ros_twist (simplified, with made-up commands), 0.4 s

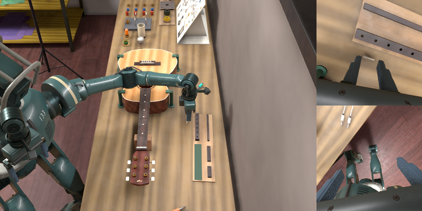R 324 -139 1152, 0 0 -100, 0 -100 0, 110. L 438 604 844, -1 0 -100, 65 -76 -1, 33. Base. Camera 1122 -474 2132, -45 56 -69, 79 61 -2

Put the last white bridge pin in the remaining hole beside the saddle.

right_twist: {linear: {x: 0.000, y: 0.000, z: 0.000}, angular: {x: 0.00, y: 0.00, z: 0.00}}
right_gripper: {position: 0.110}
left_twist: {linear: {x: -0.012, y: 0.009, z: -0.003}, angular: {x: 0.02, y: 0.00, z: 1.82}}
left_gripper: {position: 0.017}
cmd_vel: {linear: {x: 0.000, y: 0.000}, angular: {z: 0.000}}
